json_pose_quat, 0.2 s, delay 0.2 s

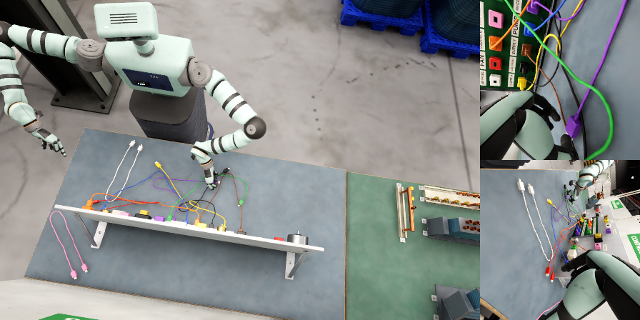R 434 -372 170, 49 -9 -87, 18 98 0, 60, tips 13 -11 103, 13 88 104, 5 36 62. L 410 341 17, -6 50 -86, -99 -11 0, 14, tips 14 -21 90, 14 -58 91, 6 -37 62. Base. Camera 761 433 1290, -36 0 -93, -15 99 6
{"right": {"position": [0.434, -0.372, 0.170], "rotation": [0.257, 0.086, 0.962, -0.022], "gripper": 0.060, "thumb": [0.013, -0.011, 0.103], "index": [0.013, 0.088, 0.104], "middle": [0.005, 0.036, 0.062]}, "left": {"position": [0.410, 0.341, 0.017], "rotation": [0.173, -0.718, 0.646, 0.195], "gripper": 0.014, "thumb": [0.014, -0.021, 0.090], "index": [0.014, -0.058, 0.091], "middle": [0.006, -0.037, 0.062]}, "base": [0.000, 0.000, 0.000]}

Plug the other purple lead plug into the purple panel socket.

{"right": {"thumb": [0.013, -0.010, 0.103], "index": [0.013, 0.089, 0.104]}, "left": {"position": [0.411, 0.340, 0.000], "rotation": [0.174, -0.716, 0.649, 0.189], "thumb": [0.014, -0.020, 0.090], "index": [0.014, -0.058, 0.092], "middle": [0.005, -0.037, 0.062]}}
